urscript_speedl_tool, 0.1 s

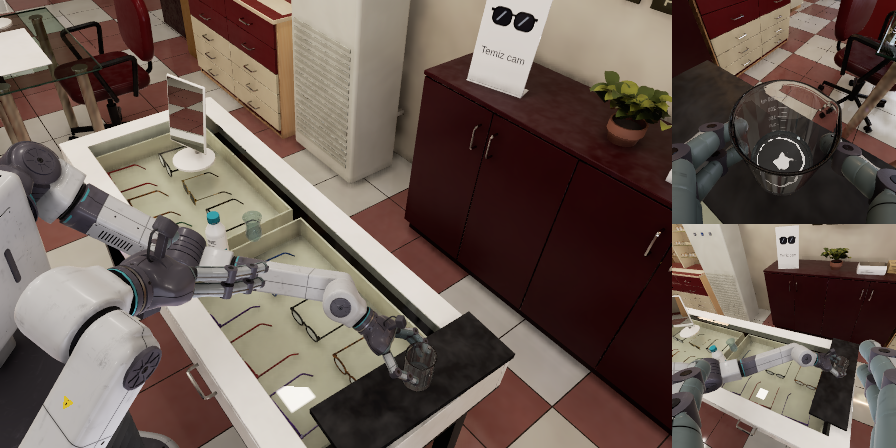R -159 534 520, 41 45 79, 88 3 -47, 126, tips 0 -75 146, 12 74 147, -12 74 147. L 209 1047 688, 76 58 -30, -36 0 -93, 64, tips 0 41 145, 12 -40 146, -12 -40 146. Camera 1130, 2 67 74, 100 -2 0

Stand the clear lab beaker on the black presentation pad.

speedl(in_tool([0.001, -0.005, 0.000, 0.00, 0.00, 0.00]), a=5) # right
rq_move(0) # right
set_thumb([0.000, 0.000, 0.000]) # right
set_index([0.000, 0.000, 0.000]) # right
set_middle([0.000, 0.000, 0.000]) # right
speedl(in_tool([-0.015, -0.007, 0.006, 0.00, 0.00, 0.00]), a=5) # left
rq_move(156) # left
set_thumb([0.000, 0.000, 0.000]) # left
set_index([0.000, 0.000, 0.000]) # left
set_middle([0.000, 0.000, 0.000]) # left
